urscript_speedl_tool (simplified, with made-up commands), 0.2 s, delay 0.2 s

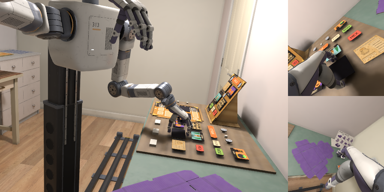R -33 39 669, 0 100 0, 82 0 -57, 96, tips 15 -12 123, 21 106 124, 4 106 125, -13 107 122, -28 104 102. L 225 482 1159, 0 100 0, -99 0 13, 78, tips 15 -1 124, 24 -93 126, 6 -93 125, -10 -40 66, -22 -39 59. Base. Camera 517, 3 26 96, 99 -10 0

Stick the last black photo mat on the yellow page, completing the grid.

right: speedl(in_tool([0.000, 0.000, 0.000, 0.00, 0.00, 0.00]), a=5)
right: rq_move(0)
right: set_thumb([0.000, 0.000, 0.000])
right: set_index([0.000, 0.000, 0.000])
right: set_middle([0.000, 0.000, 0.000])
right: set_ring([0.000, 0.000, 0.000])
right: set_little([0.000, 0.000, 0.000])
left: speedl(in_tool([0.000, 0.000, 0.002, 0.00, 0.00, 0.00]), a=5)
left: rq_move(66)
left: set_thumb([0.000, -0.010, 0.000])
left: set_index([0.000, 0.013, 0.000])
left: set_middle([0.000, 0.013, 0.000])
left: set_ring([0.000, 0.000, 0.000])
left: set_little([0.000, 0.000, 0.000])
set_base([0.000, 0.000, 0.00])
